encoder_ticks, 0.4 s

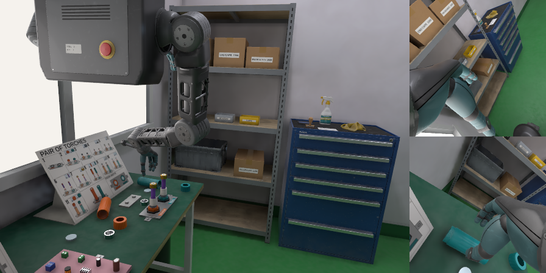R joints 19 2 -68 73 -19 -68 79, 420 76 82, 0 0 -100, 100 -8 0, 57, tips 15 11 125, 24 83 126, 7 83 125, -10 40 66. L joints 62 -5 -6 74 19 -101 -18, 680 99 589, 0 1 -100, -82 58 0, 96, tips 15 12 123, 21 -106 124, 4 -106 125, -13 -107 122. Torso joints 556. Base. Camera -742 -505 563, 94 24 -22, 26 -97 4
2259,2068,1272,2875,1834,1278,2948,57,15,11,125,24,83,126,7,83,125,-10,40,66,2754,1993,1975,2884,2268,901,1848,96,15,12,123,21,-106,124,4,-106,125,-13,-107,122,556,0,0,2048

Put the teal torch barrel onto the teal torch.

2259,2039,1269,2773,1810,1345,2982,57,15,11,125,23,83,126,6,83,125,-10,40,65,2754,1993,1975,2884,2268,901,1848,96,15,12,123,21,-106,124,4,-106,125,-13,-107,122,556,0,0,2048
